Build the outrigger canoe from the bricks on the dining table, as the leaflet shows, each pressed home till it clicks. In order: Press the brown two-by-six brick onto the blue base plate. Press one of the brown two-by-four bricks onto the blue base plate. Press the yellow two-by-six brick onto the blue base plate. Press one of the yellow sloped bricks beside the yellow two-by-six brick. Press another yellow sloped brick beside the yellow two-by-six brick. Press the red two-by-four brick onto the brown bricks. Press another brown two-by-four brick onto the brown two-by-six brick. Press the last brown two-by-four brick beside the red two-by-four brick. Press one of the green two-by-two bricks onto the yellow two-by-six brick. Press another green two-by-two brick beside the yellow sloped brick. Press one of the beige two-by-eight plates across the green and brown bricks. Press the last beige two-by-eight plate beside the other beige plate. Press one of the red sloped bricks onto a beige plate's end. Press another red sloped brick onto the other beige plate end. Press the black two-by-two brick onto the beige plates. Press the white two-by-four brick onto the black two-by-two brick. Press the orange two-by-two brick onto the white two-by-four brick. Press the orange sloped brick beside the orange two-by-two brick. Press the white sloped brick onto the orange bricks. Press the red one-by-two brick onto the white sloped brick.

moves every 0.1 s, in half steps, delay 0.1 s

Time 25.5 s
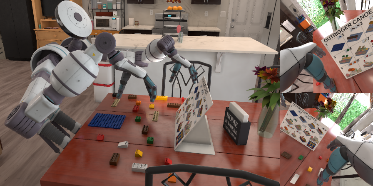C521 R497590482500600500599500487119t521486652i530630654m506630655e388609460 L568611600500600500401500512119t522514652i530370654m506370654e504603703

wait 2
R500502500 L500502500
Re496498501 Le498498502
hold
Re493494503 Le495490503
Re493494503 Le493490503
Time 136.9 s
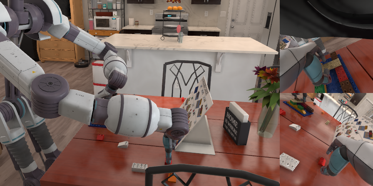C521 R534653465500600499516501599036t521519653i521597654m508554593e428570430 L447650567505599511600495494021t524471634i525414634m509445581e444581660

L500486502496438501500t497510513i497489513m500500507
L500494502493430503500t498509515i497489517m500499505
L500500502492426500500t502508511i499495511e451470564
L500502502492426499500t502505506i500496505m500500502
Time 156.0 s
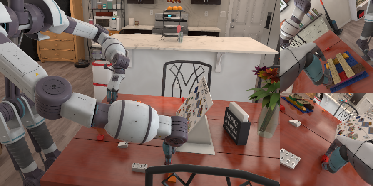C521 R534661465500600500517500599013t522535653i524580655m509556579e429573434 L464636566501600500516500599023t524472633i525412635m508446592e426554691

hold
hold
L500500500
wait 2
Lt500501502i500498503m500500501
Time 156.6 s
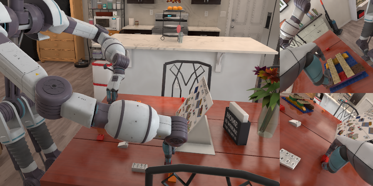C521 R534661465500600500517500599013t522535653i524580655m509556579e429573434 L463636566500600500516500599025t524473633i525410635m508445593e426554691

Lt500507510i500490512m499499514
Lt501521519i502476519m498487538
Lt501531517i504467514m499452555
Lt500531509i508474506m501429545
Lt497519501i507487500m502447522
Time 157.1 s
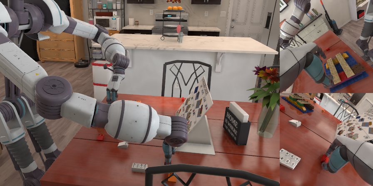C521 R534661465500600500517500599013t522535653i524580655m509556579e429573434 L463636566500600500516500599065t525493651i526385654m507432633e426554691

Li505496499m502471502
Lt497504499m501487500
Lm501491500
hold
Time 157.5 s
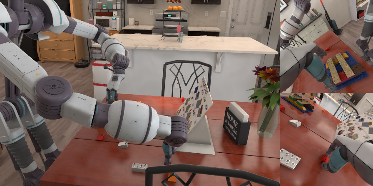C521 R534661465500600500517500599013t522535653i524580655m509556579e429574434 L463636566500600500516500599118t522513652i533375655m509375654e426554691

R493484507 L498500510500504500500t500496501i500500499m500508500
R482458521 L497500526500512500500t500492501i500503499m500512499
R461436544 L495500560500526500500t500490501i500506499m500511500
R436434571e451488426 L490500596502542500500t500489500i501506498m500509500
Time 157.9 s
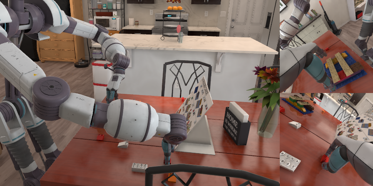C521 R533657466500600499517501599013t522535653i524580655m509556579e427573430 L463636568501600500520500598112t522510653i533378656m509377654e425553692

R413444594e446492429 L487502626502556502500t500490500i501507499m500509500
R405456608502502500500e452496442 L486500642500564502500t500489500i500508500m500511500
R402472612e459504460 L487502648502566502500t500489500i500509500m500511500
R402486612502502502500e468510474 L486502650502566502500t500489500i500510500m500511500
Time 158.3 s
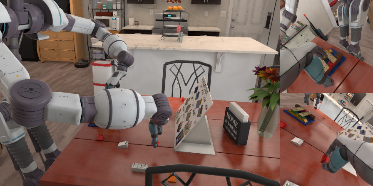C521 R520646481500600499517501598013t522535653i524580655m509556579e417571416 L461636587501600500548500588091t522498653i534386654m509388654e419543698

R402494612e476514485 L487500648504566503500t500489500i500511500m500505500
R401500614e483516493 L486500650504566503500t500496500i500505500m500505500
R402500612e488516500 L487504648504566501500t500497500i500505500m500504500
R402500612504502501500e493518507 L486512650504566501500t500497500i500503500
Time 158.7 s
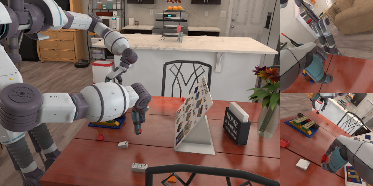C521 R498644507500600498519502598013t522535653i524580655m509556579e411573412 L459635621501600498585500553065t522484653i534399655m509399654e413534702

R402502612 L487520648504566501500t500492500i500505500m500503500
R404500612502502502500 L487528648504566501500t499500500i500501500m500501500
R402500612 L488538632504560501500t500498500i500502500m500502500
R404500612 L490546608504548501500t500502500i500499500m500499500
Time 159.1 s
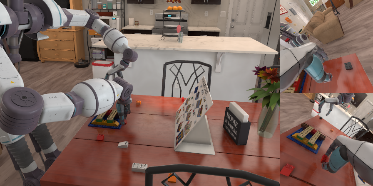C521 R481644527500600499520501598013t522535653i524580655m509556579e411577415 L456638647501600498599500515056t522480653i534403655m509403654e408527705

R402500612502500500500 L493554572504532499500m500499500
R404500612 L495558536504518499500m500499500
R404500610502502500500 L500548512
R402502610e511550569 L500528502
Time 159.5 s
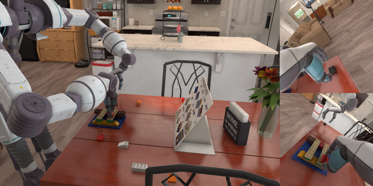C521 R459644553499600500521501598013t522535653i524580655m509556579e413586424 L454649667500600499599500485058t521481653i534403655m509403654e407528705

R410500603 L502510502
R420502591
R441508566
R466516538
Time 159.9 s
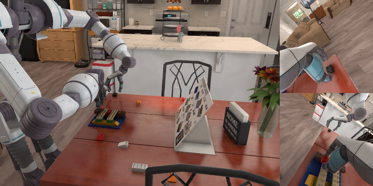C521 R441644574499600500521500598013t522535653i524580655m509556579e414596438 L455653667500600500599500484058t521481653i534403655m509403654e408530705

R487518516
R497514504500502500500
R500508500
hold
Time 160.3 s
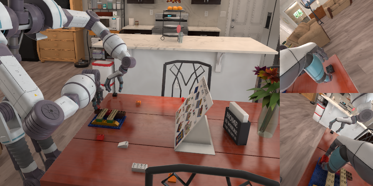C521 R437647579499600500521500598013t522535653i524580655m509556579e413599443 L455653667500600500599500484058t521481653i534403655m509403654e408530705

hold
hold
hold
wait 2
R498504498500498498500
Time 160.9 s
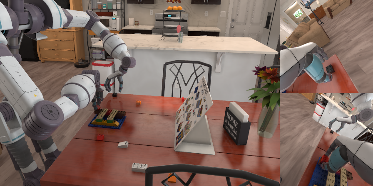C521 R437648579499600500522500597013t522535653i524580655m509556579e413600443 L455653667500600500599500484058t521481653i534403655m509403654e408530705

R497506495501498496500
R498508498
R502508500
R505508505
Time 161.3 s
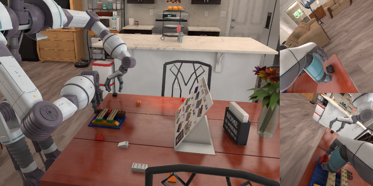C521 R437649579501600500521500598013t522535653i524580655m509556579e412600442 L455653667500600500599500484058t521481653i534403655m509403654e408530705

R503508505
R502512502498500500500
R500514500496500501500
R500518500492500500500
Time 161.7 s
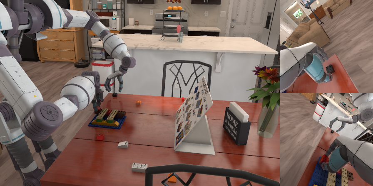C521 R437650579501600500521500598013t522535653i524580655m509556579e412600443 L455653667500600500599500484058t521481653i534403655m509403654e408530705

R502518500492500500500
R501516496504500499500
R500516492516500499500
R499510494510500500500t501524493
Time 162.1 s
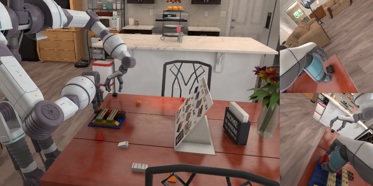C521 R437651580501600500521500598013t522534653i524580654m509556579e413600444 L454653667500600500599500484058t521481653i534403655m509403654e408530705

R500506498496500501500
hold
hold
hold
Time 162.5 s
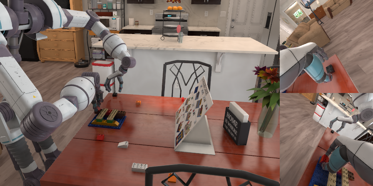C521 R437651579500600501521499598013t522535653i524581655m509556579e412601442 L455653667500600500599500484058t521481653i534403655m509403654e408530705

hold
hold
R500504500t501512497i501488497
Rt500499500i500499500
R500504498i500501500
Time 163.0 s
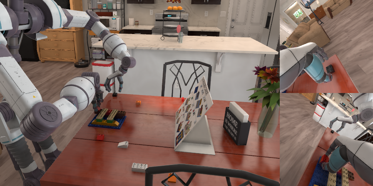C521 R437651579501600501521499598013t522535653i523581655m509556579e412601442 L454653667500600500599500484058t521481653i534403655m509403654e408530705

R500500498
R500488498t501500500i500501500
R502472498t500499500
R503454493500496500500t500495500i500504500m500500501
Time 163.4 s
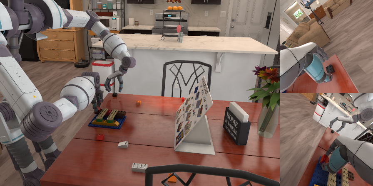C521 R437650579500600500521499598016t522533653i523583655m509556579e412601442 L455653667500600500599500484058t521481653i534403655m509403654e408530705

R505446483500486500500t500491500i499509499m500499506
R510450457498468500500t500489500i499511499m500498509
R515462432498450502500t500490500i499510500m500498509
R520474412500436502500i499506500m500500507
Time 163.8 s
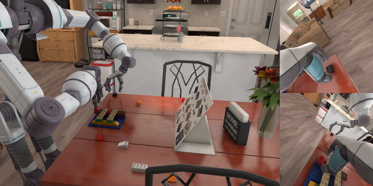C521 R438641577501600500515499599024t522527653i523589654m509555583e417593439 L455653667500600500599500484058t521481653i534403655m509403654e408530705

R524486403499430504500m500500505
R525494397499426504500
R523498398499424504500
R523506398499424504500
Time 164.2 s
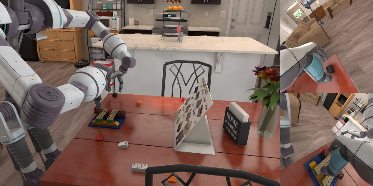C521 R442636556501600500465500594036t521519653i522597654m509554592e422577427 L455653667500600500599500484058t521481653i534403655m509403654e408530705

R523514397497426504500
R524526395497426504500e515470497
R525534397496424501500
R525544401496428501500
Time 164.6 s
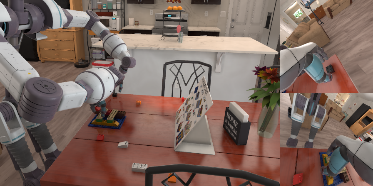C521 R446639535500600501423500564036t521519653i522597654m509554592e423570423 L455653667500600500599500484058t521481653i534403655m509403654e408530705

R521552408496434501500
R515556430496450501500
R511556453496466501500
R504540478496482499500e508502512
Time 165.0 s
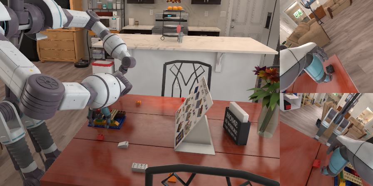C521 R450648517500600501403500524036t521519653i522597654m509554592e424568423 L455653667500600500599500484058t521481653i534403655m509403654e408530705

R501520492
L500500500
hold
R498502500
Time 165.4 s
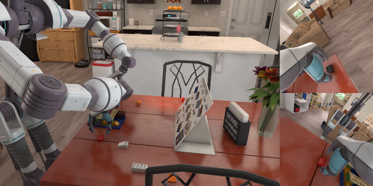C521 R451653514500600499401500517036t521519653i522597654m509554592e425569425 L455653667500600500599500484058t521481653i534403655m509403654e408530705

hold
hold
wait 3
R500518500t500504500i500497500
R500534498t500508500i500494500
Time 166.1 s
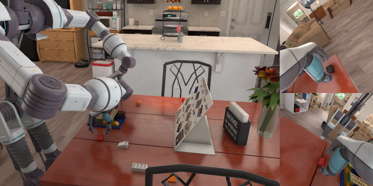C521 R451653514500600499401500517036t521519653i522597654m509554592e425569425 L455653667500600500599500484058t521481653i534403655m509403654e408530705

R500540498t500511500i501491500
R502530500500500500500t500511500i501489500
R500518500t500509500i501490500
R498508502t500508500i501490500
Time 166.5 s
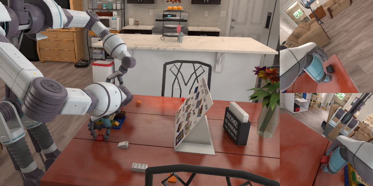C521 R451661514500600499401500517019t522531653i522587654m509554592e425572426 L455653667500600500599500484058t521481653i534403655m509403654e408530705

R500502500t500503499i500497499
Rt501511497i502489497m500500497
Rt502520494i503481494m500499496
Rt502521494i503480494
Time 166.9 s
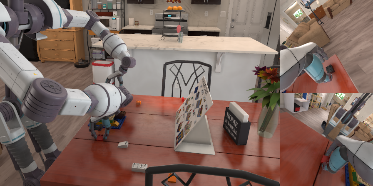C521 R451661514500600499401500517013t522534653i523582654m509554592e424573427 L455653667500600500599500484058t521481653i534403655m509403654e408530705

Rt502521494i503479494m500500496
Rt502521494i503479494m500500496
Rm500500496
R503484507500506500500t502522494m500500496
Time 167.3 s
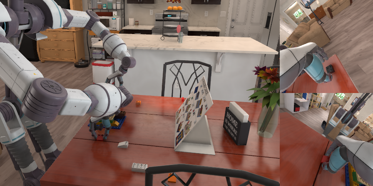C521 R451661514500600499401500517011t521535652i523581654m509554586e424573427 L455653667500600500599500484058t521481653i534403655m509403654e408530705

R507456518500514500500
R515436537500528500500m500500496e509480498
R525436564500548500500e509486504
R533446584502562500500m500501497e508498512
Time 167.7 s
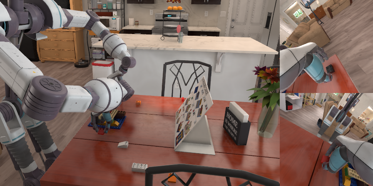C521 R453652519500600499405500530011t521536653i523581654m509554581e425571426 L455653667500600500599500484058t521481653i534403655m509403654e408530705

R538458592502570500500e505510515
R540472593502574500500e503514515
R542486593502576500500m500502499
R542494593502576498500
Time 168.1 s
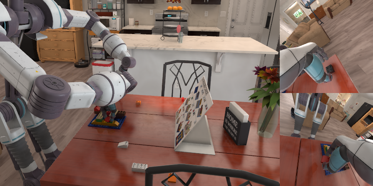C521 R461645538499600498430501572012t521536653i523581654m509555579e427571429 L454653667500600500599500484058t521481653i534403655m509403654e408530705

R542498593502576498500
R540500593503574496500
R540502593503574496500e509514528
R536502588503572496500
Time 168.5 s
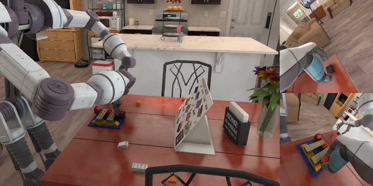C521 R470644556498600498475501597012t521536653i523581654m509556578e428575435 L455653667500600500599500484058t521481653i534403655m509403654e408530705

R534504580503564496500
R524510559503550496500
R515518537501532496500
R507520516501516496500
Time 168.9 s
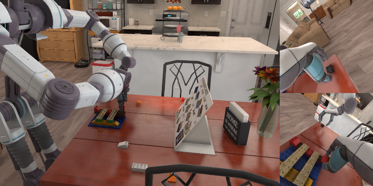C521 R475645570498600499513501599012t521536653i523581654m509556578e431578442 L455653667500600500599500484058t521481653i534403655m509403654e408530705

R503516505
R500510500
Rt504521493
hold
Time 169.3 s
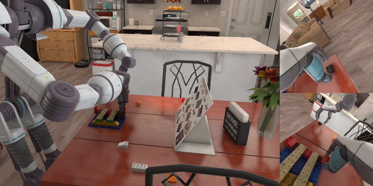C521 R477648572500600499520501598012t521536653i523581654m509556578e430581444 L455653667500600500599500484058t521481653i534403655m509403654e408530705

hold
hold
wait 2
R498502498502498500500 L500514500t500496500i500504500m500503500
R498506498502496500500 L502528498t500493500i500507500m500507500
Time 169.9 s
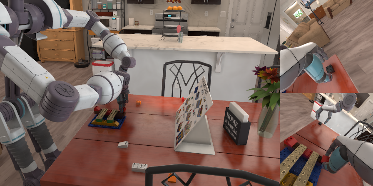C521 R476648572500600500520501598012t522536652i523581654m509556578e430581444 L455653667500600500599500484058t521481653i534403655m509403654e408530705

R500508500 L500534498t500490500i500510500m500510500
R502508502500498498500 L502526498t500489500i500511500m500511500
R504506503 L500516502t500490500i500511500m500511500
R502508502 Lt500490500i500505500m500505500
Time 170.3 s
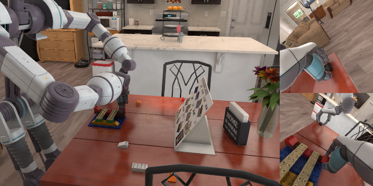C521 R476649572500600500518500598012t522536652i523581654m509556578e429582444 L455658667500600500599500484039t521472653i534413655m509412654e409534704

R502510502498500502500 Lt500497500i500505500m500505500
R500516502 Lt500496499i499503499m500503499
R500520502494500501500 Lt502482494i498511497m499510496
R500522502492500500500 Lt503468489i498516495m499515494
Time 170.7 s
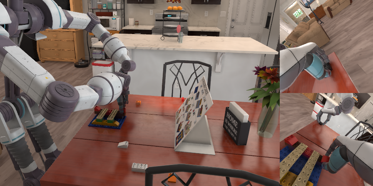C521 R477650572500600500518500598013t522535652i523581654m509556578e430582445 L454659667500600500599500484029t521468654i534419655m509418655e410535704

R498516498504500501500 Lt504465487i498517494m499516493
R497516493516500499500t501522494 Lt504465487i498519494m499518493
R497512493511500498500
R498508498496500499500
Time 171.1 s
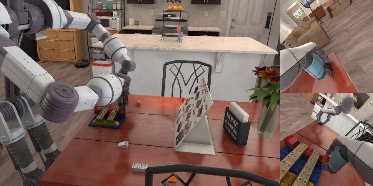C521 R477651572500600501518499598013t522535652i523580654m509556578e428583444 L454659667500600500599500484025t522465653i534419654m509419654e410535704

R500506502491500502500 L504500501m499517493
Lt503468489i498517495m499516494
Lt503470490i498516495m499515494
Lt503472490
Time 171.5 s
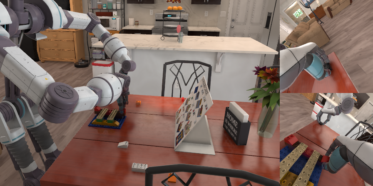C521 R477650572500600501518499598013t522535652i523581654m509556578e429583444 L455659667500600500599500484025t522465653i534420654m509419654e410535704

Lt503473491i498515495m499514494
Lt502474492i498514496m499513495
Lt502475492
L502500500
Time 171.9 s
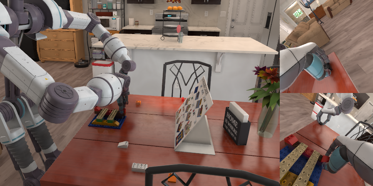C521 R477650572500600501518499598013t522535652i523581654m509556578e429583444 L455659667500600500599500484026t522465653i534420655m509419654e410535704

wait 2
Lt503474492
Lm499514495
hold
Rt501511497i502489497 L500484490500494500500
R500504498t500499500i500499500 L501458472500486500500
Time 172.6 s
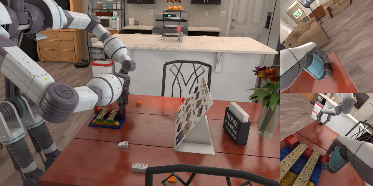C521 R477650572500600501518499598013t522535652i523581654m509556578e429583444 L455659667500600500599500484026t522466653i534420655m509419654e410535703

Ri500501500 L503438442500470500500
L503436405500452500500
R498496500t500499500i500501500e504490499 L505444375500438502500
R500478500 L504458358500430502500
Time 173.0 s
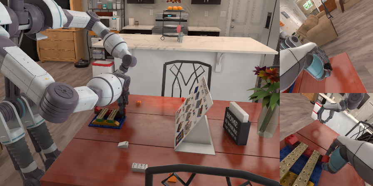C521 R476651572500600501518499598016t522534652i523583654m509556578e429583444 L455647653501600501600499509026t522466653i534420655m510420654e409531704

R503460494t500495500i499504500m500500501 L505472352498426502500
R503448482t500491500i499510500m500499506 L503486352498424502500t502475492m499513495
R505454471t500488500i499513500m500500507 L504494350496424499500e516518491
R509472463500500500500t500490500i499509500m500500507 L502498350496424499500
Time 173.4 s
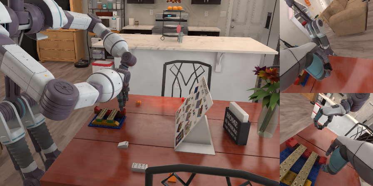C521 R477642570500600500518500598025t522527653i522590654m509555582e430579442 L456642623500600502582499557026t522466653i534420655m510420654e412535703

R508490467m500500507 L504500348496424499500
R503498482m500499506 L504502350496424499500
Rm500499505 L504500360496430497500
Rt500499501m500499503 L502500378496440497500
